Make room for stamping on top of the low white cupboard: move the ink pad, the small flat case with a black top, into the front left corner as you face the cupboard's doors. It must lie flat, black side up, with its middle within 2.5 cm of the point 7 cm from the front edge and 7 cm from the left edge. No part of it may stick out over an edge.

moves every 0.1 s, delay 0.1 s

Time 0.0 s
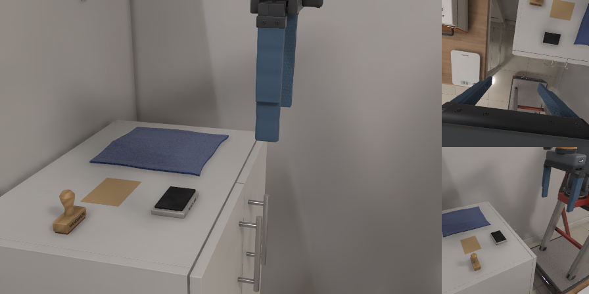C521 R517538381500600500522500598128e616449412

hold
R496504505
R489509514500500500497
R482516524
R478520530500500500494
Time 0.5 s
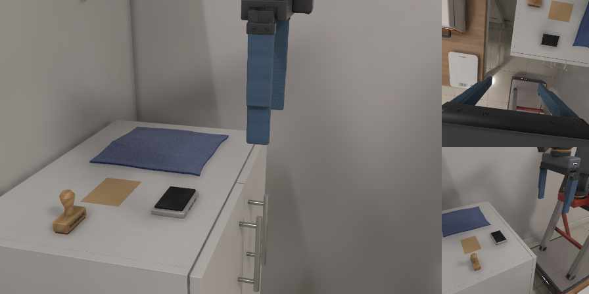C521 R514541385500600500522500598128e615450412

R475523534
R473523536
R472524537
R472525537501500501496
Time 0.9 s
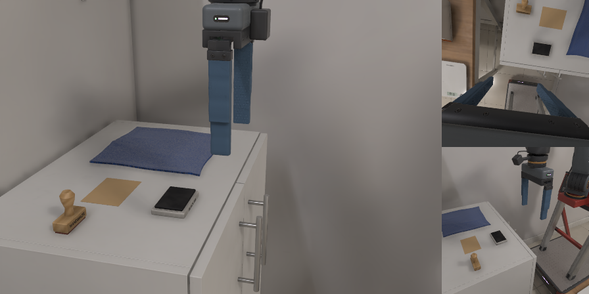C521 R503551400500600499522500598122e605452414

R473525536
R473525536
R474528535500500500500
R475530534500500500496
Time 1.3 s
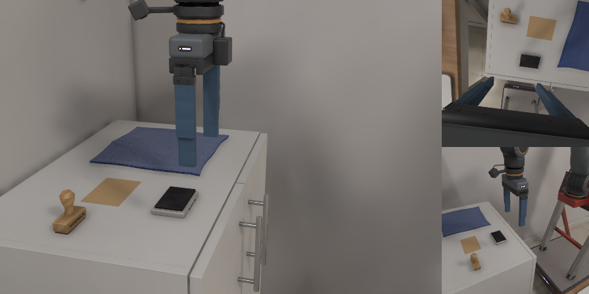C521 R491562415500600500522500598118e593458418

R477532530
R481533525
R487532517
R494527508
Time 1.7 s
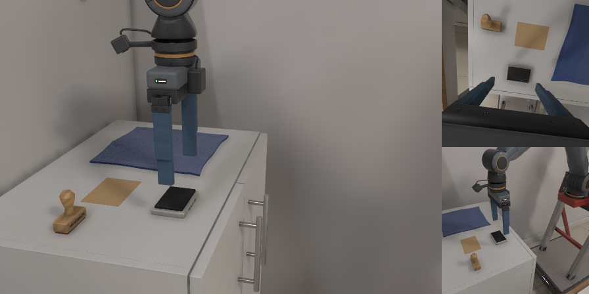C521 R482576427501600499522500598114e580465423

R498517503
R500507501
hold
hold
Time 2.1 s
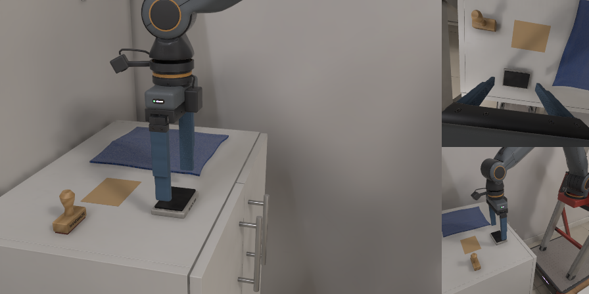C521 R481582429500600500522500598114e577468424

R500501500
R499508501
R499516502
R500519502
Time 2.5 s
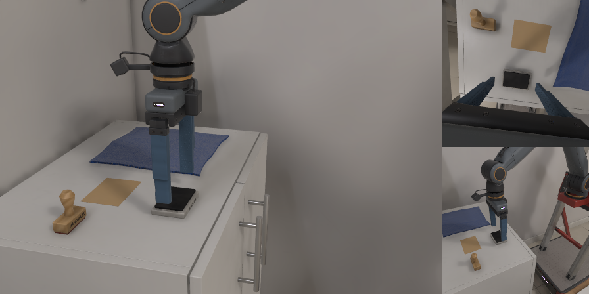C521 R481585429500600500522500598114e576468424

R500517501
R500514501
R500510500
R500504500
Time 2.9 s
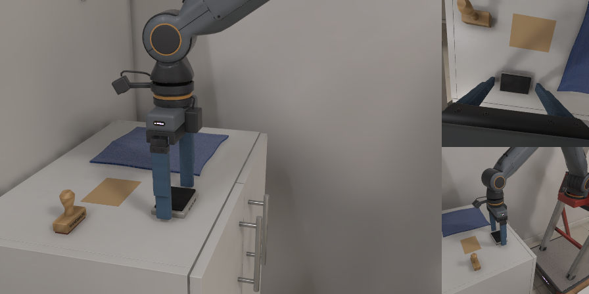C521 R481592430500600500522500598114e573470424

R500501500
R500500500500500500460
R500500500500500500460
R500500500500500500460
hold
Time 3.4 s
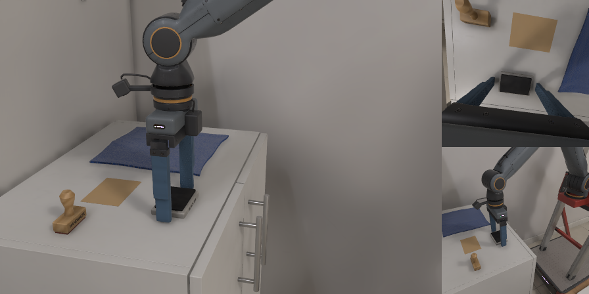C521 R481592430500600500522500598113e573471424

R500500500500500500460
R500499500500500500490
R500498500500500500490
R500493500500500500490
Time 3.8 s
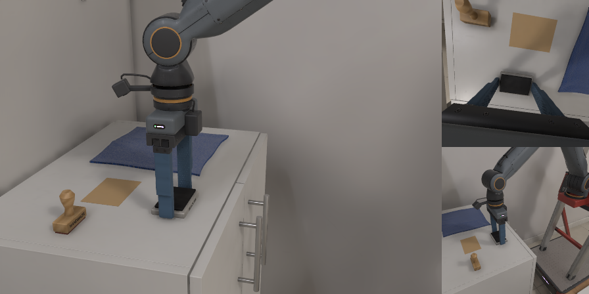C521 R481592430500600500522500598089e573471424

R500487500
R500484500
R500485500
R500490500
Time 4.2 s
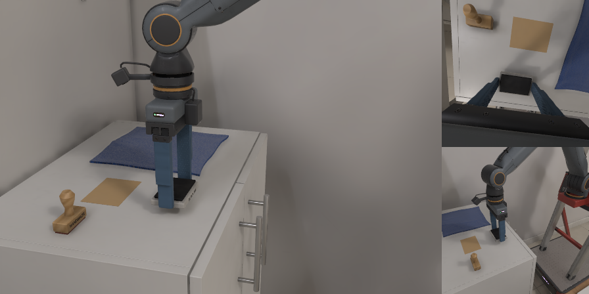C521 R481587430500600500522500598089e575469424

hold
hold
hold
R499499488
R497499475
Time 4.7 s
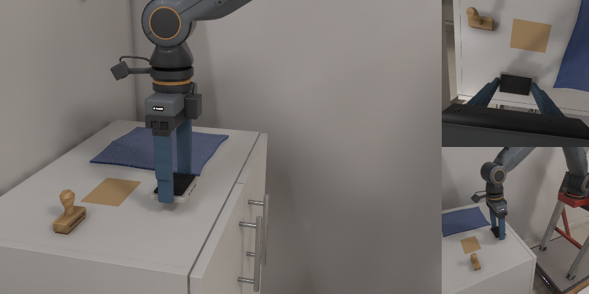C521 R481585430500600500522500598089e576469424

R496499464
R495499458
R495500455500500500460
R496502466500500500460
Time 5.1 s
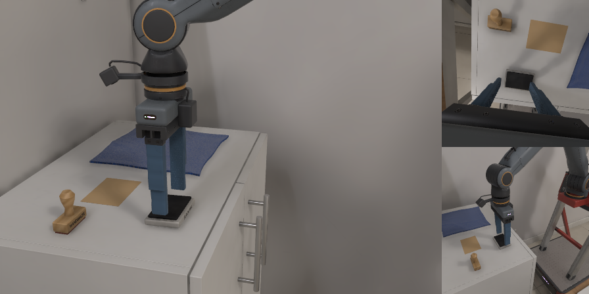C521 R479585415500600500522500598079e575469418

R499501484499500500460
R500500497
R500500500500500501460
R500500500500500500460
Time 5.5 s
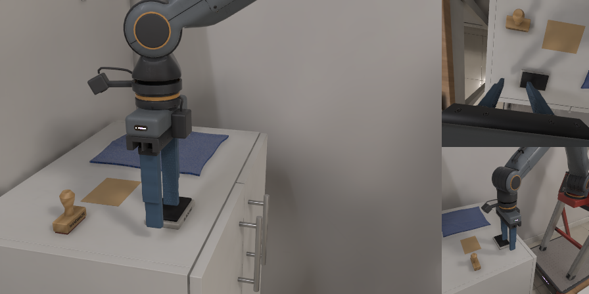C521 R478585407500600500522500598051e574470414

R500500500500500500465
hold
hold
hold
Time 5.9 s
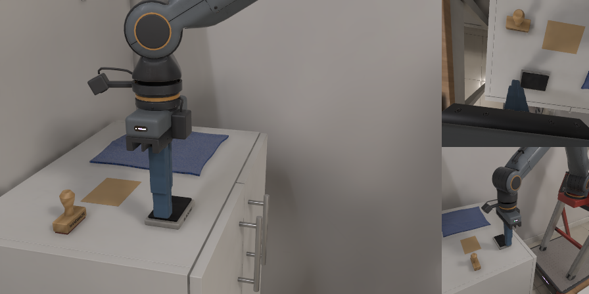C521 R478585406500600500522500598000e574470414

R501499508500500500540
R502497517500500500540
R502496525500501500540
R502496527500501500540
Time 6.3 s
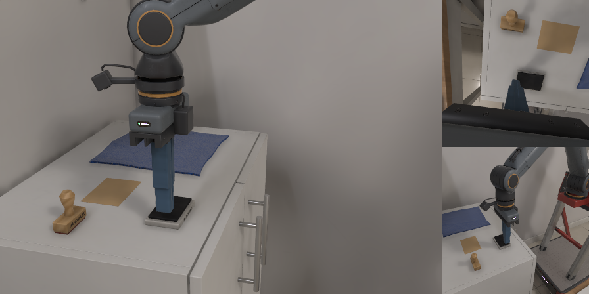C521 R479585411500600500522500597000e574470416

R502497524500500500540
R502497518500500500540
R501498510500500500540
R500499504500500500540
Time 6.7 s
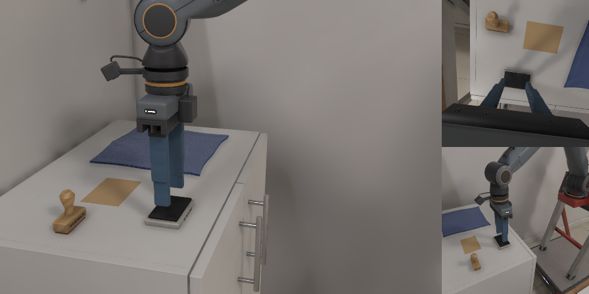C521 R479583420500600500523500597067e575469420

R500500500500500500536
hold
R500501500
R500507500
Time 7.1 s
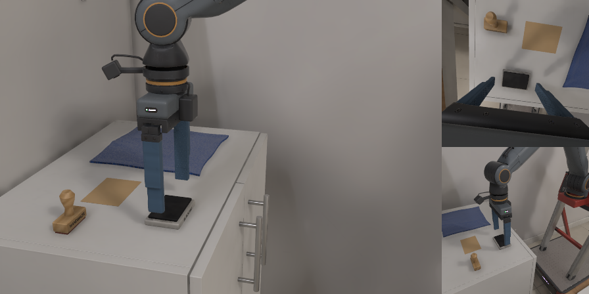C521 R479583421500600500523500597113e575469420

R501514500
R501516500
R500515500
R500512500
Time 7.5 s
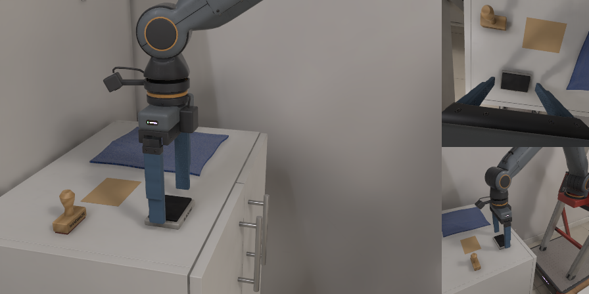C521 R480589421500600500523500597113e574470420

R500509500
R500504500
hold
hold
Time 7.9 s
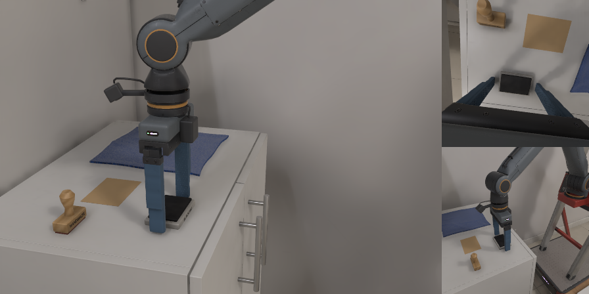C521 R480592421500600500523500597113e572471420

R500500500500500500460
R500500500500500500460
R500500500500500500460
hold
R500500500500500500460
R500500500500500500460
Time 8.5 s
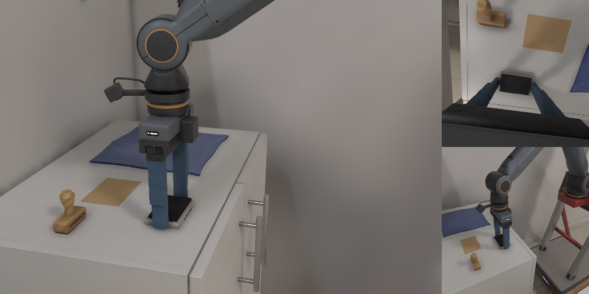C521 R480592421500600500523500597089e572471420

R500500500500500500490
R500500500500500500490
R500496500500500500490
R500489500
R500484500
R500483500
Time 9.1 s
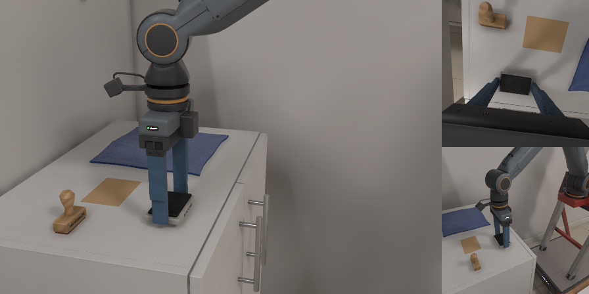C521 R480589421500600500523500597089e573470420

R500488500
R500494500
hold
hold
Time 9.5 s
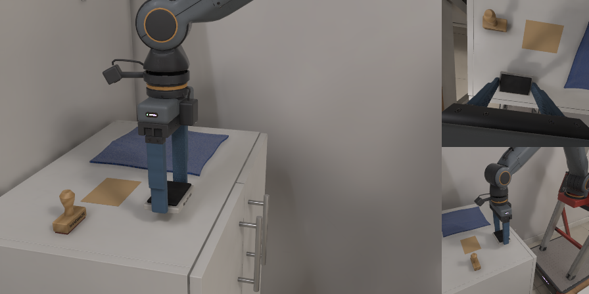C521 R480585421500600500523500597089e575469420

hold
R499499491
R498499480
R497499472
R497499469
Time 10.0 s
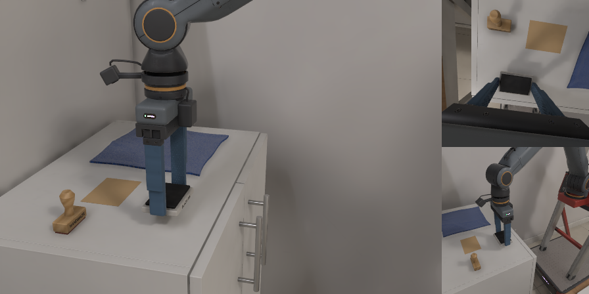C521 R479585417500600500523500597089e575469419

R497502467500499500500
R497507470
R498513479
R499516488
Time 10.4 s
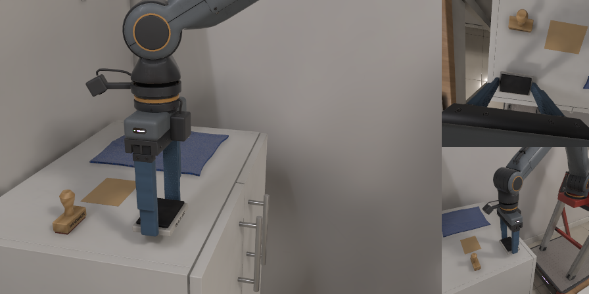C521 R478586403500600500522500598089e573471413

R500514495
R500510498
R500504499
hold
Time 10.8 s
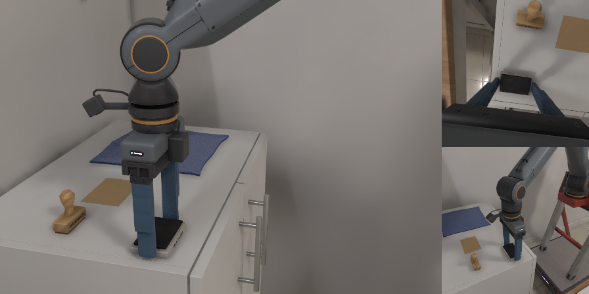C521 R478592400500600500522500598089e571473411

hold
R500501501500500500525
hold
hold
hold
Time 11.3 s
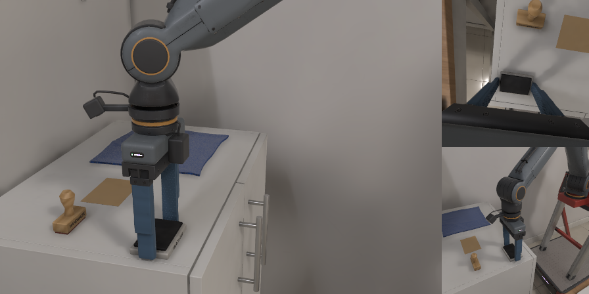C521 R478592400500600500522500598089e571473412

R500500500
hold
R500497500500500500503
R500488500
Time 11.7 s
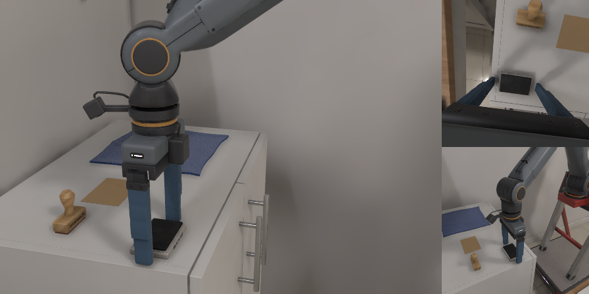C521 R478592400500600500522500598114e571473412

R501476500500500500504
R504465499
R508459498500500500504
R514456496
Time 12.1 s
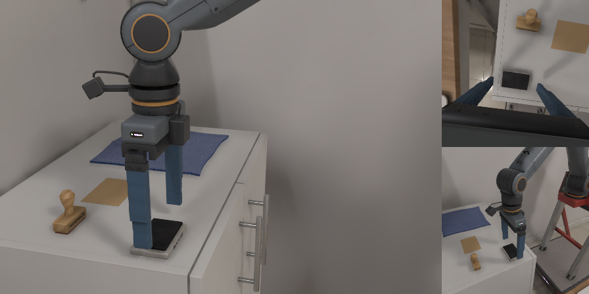C521 R478583400500600500522500598121e574470412

R518459496500500499503
R518466496
R515475497
R509486498
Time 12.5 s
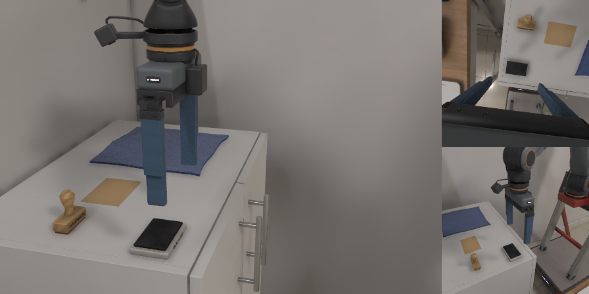C521 R485566398500600500522500598128e585462412

hold
R500500500
hold
hold
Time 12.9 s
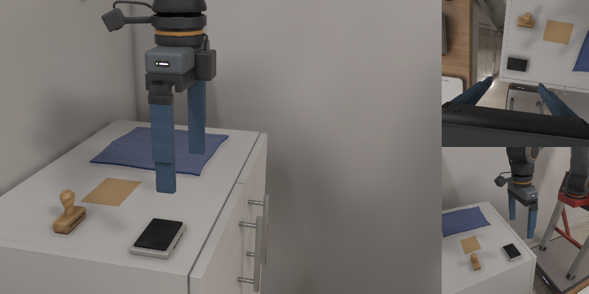C521 R487562398500600500522500598128e587461412

hold
hold
hold
hold
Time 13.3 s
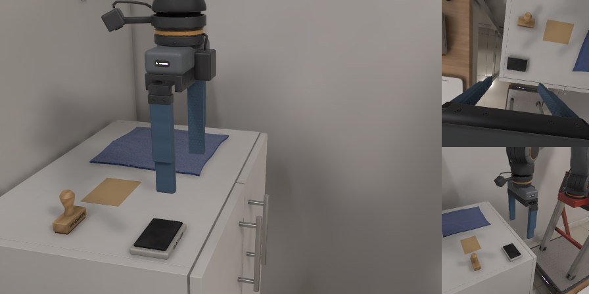C521 R487562398500600500522500598128e587461412

hold
hold
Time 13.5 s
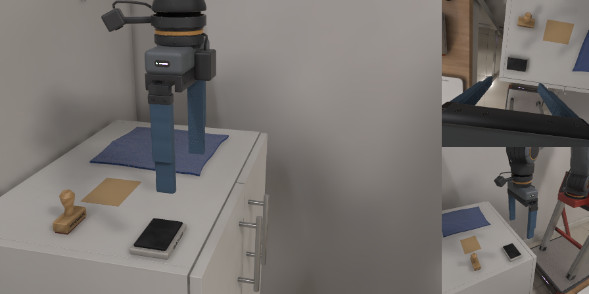C521 R487562398500600500522500598128e587461412

hold
hold
hold
hold
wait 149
done
